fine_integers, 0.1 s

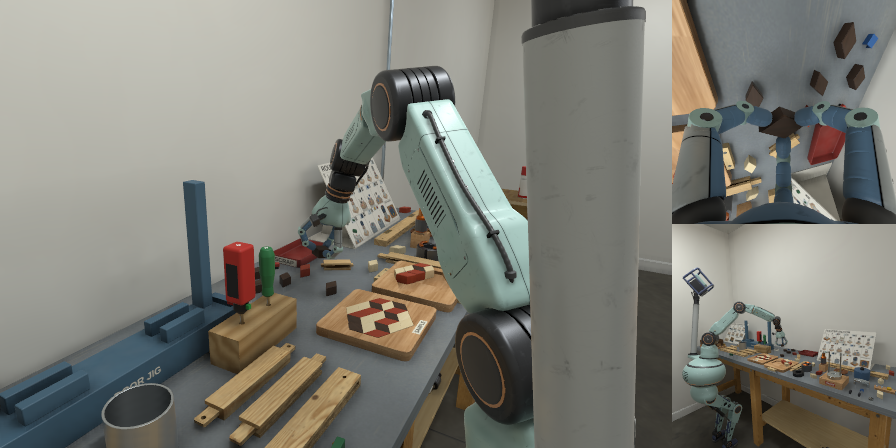R 466 -410 112, 29 -1 -96, 84 -47 26, 29, tips 0 -23 132, 20 10 132, -19 10 132. Base. Camera -36 468 487, 44 -85 -29, -88 -47 2
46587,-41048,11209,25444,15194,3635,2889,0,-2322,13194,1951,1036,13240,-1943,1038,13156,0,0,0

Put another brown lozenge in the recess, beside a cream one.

42185,-45596,11162,26846,12187,3228,1423,0,-2286,13166,1591,990,13035,-1723,964,13091,-10,-8,0
